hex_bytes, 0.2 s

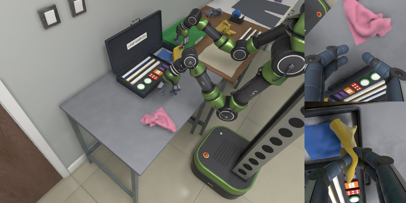R 241 808 1163, 7 100 -5, 77 -9 -63, 0, tips 0 -12 145, 12 3 147, -12 4 147. L 124 769 696, 0 100 0, -99 0 -12, 24, tips 0 21 145, 12 -20 146, -12 -20 146. Base. Camera 1761, 4 77 63, 100 -5 0

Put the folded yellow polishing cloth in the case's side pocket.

7FC7F48737C6807801FFF800800800800800800800800800800800800800800800CDF800800800800800800800800800800800800
